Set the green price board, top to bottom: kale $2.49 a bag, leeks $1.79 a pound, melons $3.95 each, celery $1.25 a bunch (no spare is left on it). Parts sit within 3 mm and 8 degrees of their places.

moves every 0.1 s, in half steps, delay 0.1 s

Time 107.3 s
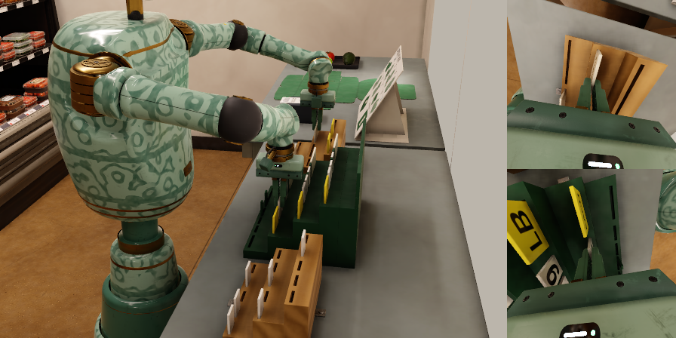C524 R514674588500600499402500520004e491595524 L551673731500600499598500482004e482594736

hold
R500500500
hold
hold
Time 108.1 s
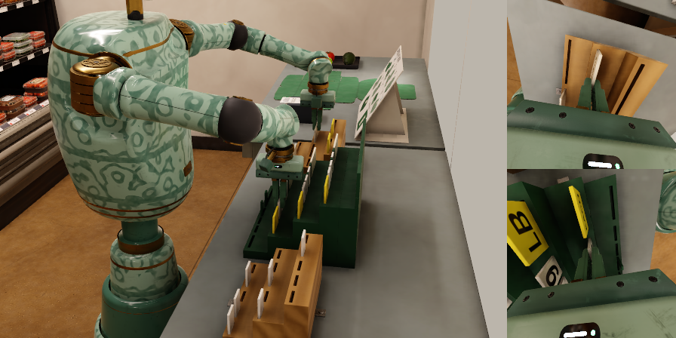C524 R514674588500600499402500520004e491595524 L550673731500600500598500482004e483594736

L500502500
hold
hold
hold
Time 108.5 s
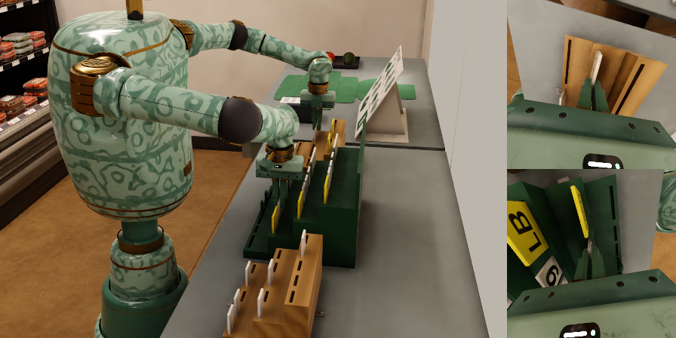C524 R514674587500600499402500520004e491595524 L551673731500600500598500482004e483594736

hold
hold
R500500500500500500520 L498498501
R500498500 L498492501
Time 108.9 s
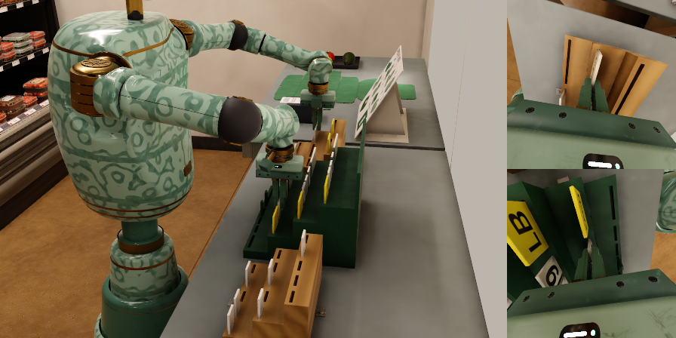C524 R514674588500600499402500520004e491595524 L551673731500600500598500482004e483594736

R500494500 L500482500
R497488499 L499470498
R496474497 L494460487
R496462491 L487458473
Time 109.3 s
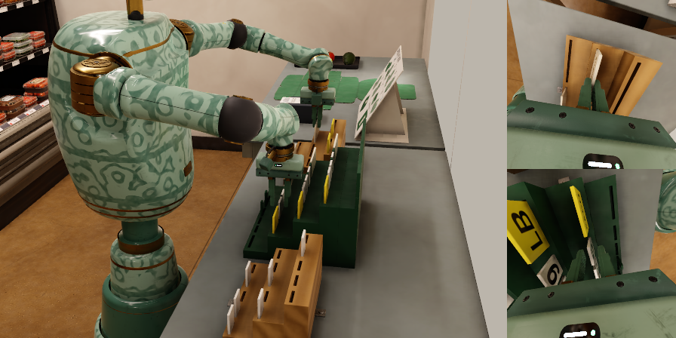C524 R514673588500600499402500520024e491594524 L551670731500600500598500482004e482593737

R492458473 L476464449
R484462457 L468476427
R481474445 L462488414
R480488439 L460498411
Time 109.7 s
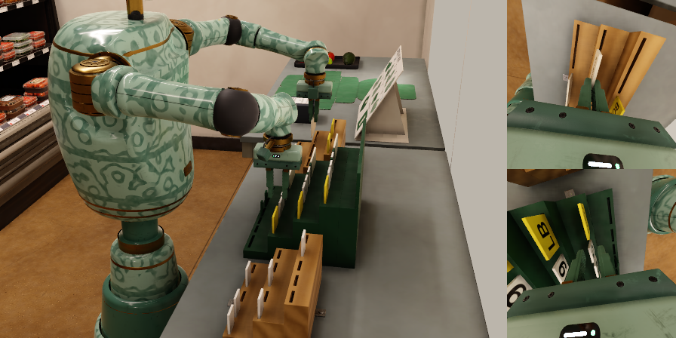C524 R512665582500600499402500520024e489588518 L546663721500600500598500482004e478591739

R479498437 L460504411
R479504437 L459508409
R477506438 L457510410
R477508438 L459510409e523506487
